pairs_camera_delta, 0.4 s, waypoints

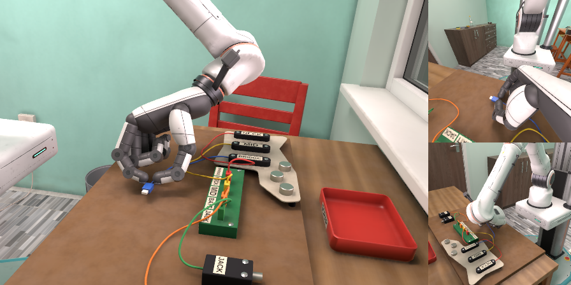R -110 74 597, -9 97 -20, -100 -9 2, 0, tips 25 52 155, 26 80 156, 9 64 91, -15 60 81, -31 59 73. Base. Camera 1106, 6 -92 -40

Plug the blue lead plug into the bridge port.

position x=-1 y=-1 z=-1 rotation rx=-0.1 ry=+0.1 rz=+0.1 thumb thumb_x=+1 thumb_y=+5 thumb_z=-2 index index_x=+1 index_y=-4 index_z=-2 middle middle_x=+0 middle_y=+0 middle_z=+0 ring ring_x=+0 ring_y=+1 ring_z=-1 little little_x=+1 little_y=+0 little_z=+0 | base forward=+0 left=+0 turn_left=+0.0
